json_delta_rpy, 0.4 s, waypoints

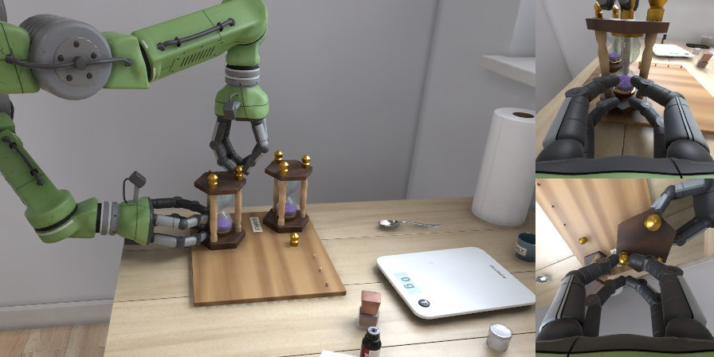R 514 108 157, 0 0 -100, -94 34 0, 12, tips 18 -14 146, 18 13 146, -18 6 146, -18 -5 146. L 437 85 49, 98 11 -16, 11 -99 1, 13, tips 18 15 146, 18 -15 146, -18 -15 146, -18 15 146. Base. Camera 414 -733 506, 16 90 -41, 99 -16 4

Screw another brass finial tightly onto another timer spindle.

{"right": {"position": {"x": 12.5, "y": -10.7, "z": -0.6}, "rotation": {"roll": -0.1, "pitch": 0.1, "yaw": -51.0}, "grip": 0.00, "thumb": {"thumb_x": 0.1, "thumb_y": 10.4, "thumb_z": -4.3}, "index": {"index_x": 0.0, "index_y": -15.4, "index_z": -6.3}, "middle": {"middle_x": 0.0, "middle_y": -14.1, "middle_z": -6.7}, "ring": {"ring_x": 0.0, "ring_y": 14.2, "ring_z": -7.2}}, "left": {"position": {"x": -1.9, "y": 3.4, "z": -9.4}, "rotation": {"roll": -0.1, "pitch": 1.1, "yaw": 0.2}, "index": {"index_x": 0.0, "index_y": -0.7, "index_z": 0.8}, "middle": {"middle_x": 0.0, "middle_y": -2.0, "middle_z": 0.5}, "ring": {"ring_x": 0.0, "ring_y": 0.9, "ring_z": 0.1}}}
